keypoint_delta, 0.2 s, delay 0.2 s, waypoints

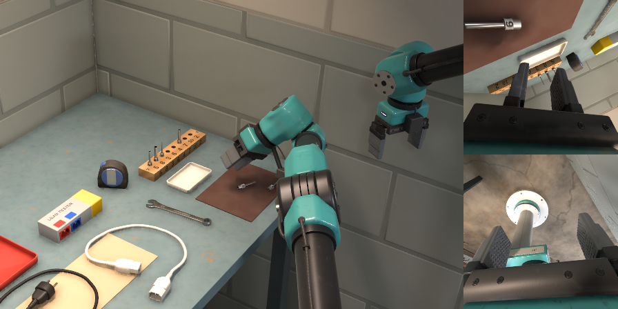R 385 798 1284, 0 100 0, 90 0 44, 94. L 44 971 1459, -69 72 4, -57 -51 -64, 33. Camera 1047, 2 55 84, 100 -4 0

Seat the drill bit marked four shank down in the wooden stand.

R500500500 L506483493580564468540522503
